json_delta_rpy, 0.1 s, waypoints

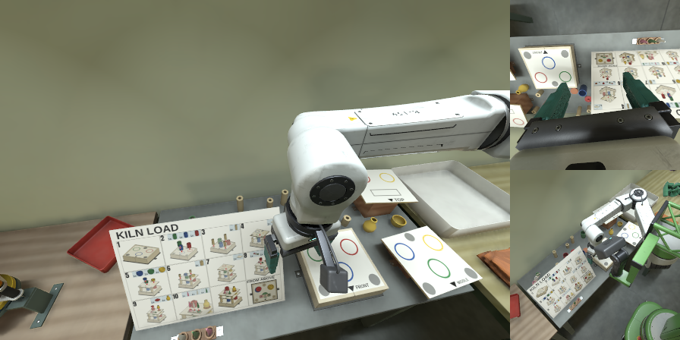R 654 41 1111, 0 0 -100, 0 100 0, 94. Base. Camera 522 169 1482, 71 -23 -67, -31 -95 0

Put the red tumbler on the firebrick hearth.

{"arm": {"position": {"x": -0.1, "y": -0.3, "z": 0.0}}, "base": {"forward": 50.0, "left": 16.0, "turn_left": 0.0}}
